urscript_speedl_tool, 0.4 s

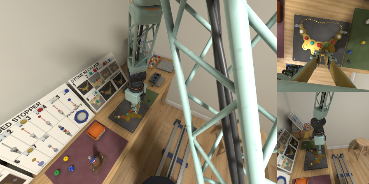R -17 685 426, -2 100 0, 51 1 86, 13. Camera 730, 0 75 66, 100 0 0

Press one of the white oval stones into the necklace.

speedl(in_tool([0.000, 0.000, -0.012, 0.00, 0.00, 0.00]), a=5)
rq_move(214)
